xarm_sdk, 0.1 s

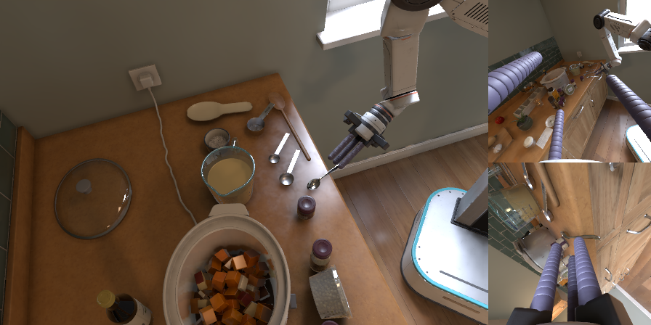R 313 -603 38, 80 -37 -47, -55 -12 -83, 26. L 584 106 504, -12 -99 -7, -98 13 -11, 116. Camera 911 -486 923, -45 -33 -83, -48 87 -9
right.set_servo_cartesian([313.0, -602.5, 38.3, -119.7, -17.5, -105.5])
right.set_gripper_position(188)
left.set_servo_cartesian([583.9, 105.8, 503.6, -122.0, -82.4, -155.4])
left.set_gripper_position(850)

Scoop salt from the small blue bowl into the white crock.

right.set_servo_cartesian([308.1, -600.8, 28.0, -112.8, -11.8, -110.7])
left.set_servo_cartesian([584.1, 105.3, 503.7, -121.6, -82.4, -155.8])
